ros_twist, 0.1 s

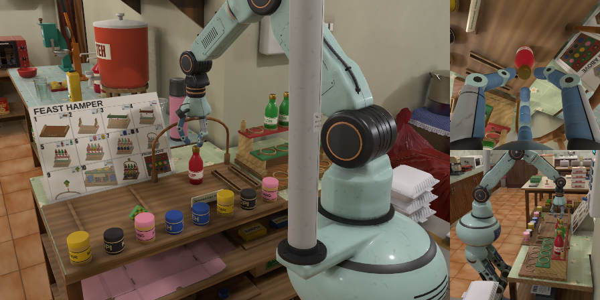R 516 82 163, 0 0 -100, 100 -3 0, 34, tips 0 -25 147, 21 12 147, -21 13 147. Base. Camera -491 666 634, 75 -52 -40, -56 -83 3

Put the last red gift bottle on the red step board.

twist: {linear: {x: 0.001, y: 0.001, z: -0.067}, angular: {x: 0.00, y: 0.00, z: 0.00}}
gripper: {position: 0.023}
thumb: {thumb_x: 0.000, thumb_y: 0.013, thumb_z: 0.000}
index: {index_x: -0.012, index_y: -0.007, index_z: 0.000}
middle: {middle_x: 0.012, middle_y: -0.007, middle_z: 0.000}
cmd_vel: {linear: {x: 0.000, y: 0.000}, angular: {z: 0.00}}
